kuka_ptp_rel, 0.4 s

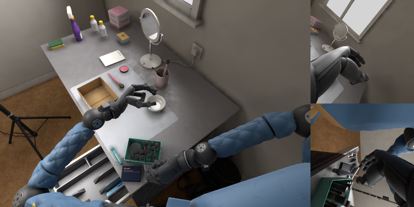R joints 119 -2 -116 117 -151 5 -171, 299 199 138, 35 65 -68, -88 47 0, 28, tips 16 24 124, 26 69 125, 6 69 125, -13 40 67. L joints 14 67 5 127 -78 27 -123, 505 236 318, 13 -98 -15, -99 -11 -8, 33, tips 17 -22 124, 26 -72 125, 6 -72 125, -13 -40 67. Torso joints 242. Camera 107 182 847, 57 6 -82, 14 -99 2

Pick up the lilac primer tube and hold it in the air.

R: PTP_REL {A1 -4.33, A2 -3.24, A3 -2.78, A4 -6.20, A5 -2.02, A6 -3.26, A7 -1.91}
R: GRIP(28.6)
L: GRIP(33.9)
